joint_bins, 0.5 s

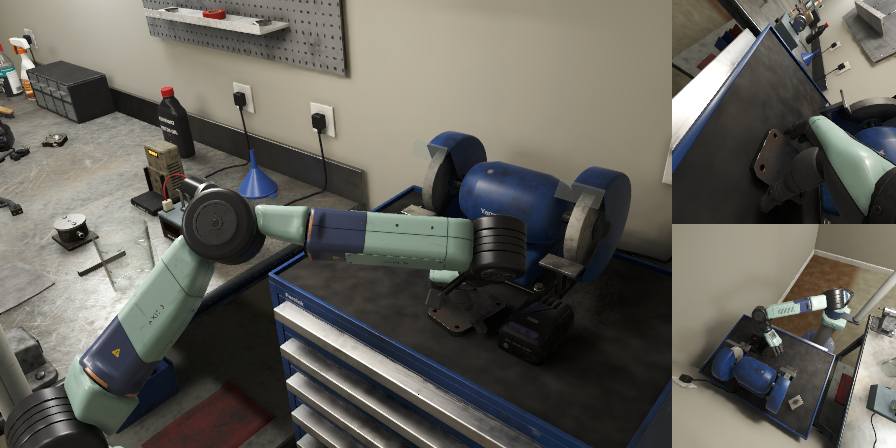R joints 102 -53 128 57 77 100 -133, 285 585 16, 4 26 -96, -97 24 2, 96, tips 15 -9 124, 21 104 125, 4 104 126, -13 104 122, -28 102 103. Camera 738 -102 679, -63 59 -51, 72 69 -8

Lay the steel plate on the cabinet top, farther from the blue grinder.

143 109 132 81 125 153 166 255 128 128 128 128 128 128 128 128 128 128 128 128 128 128 128
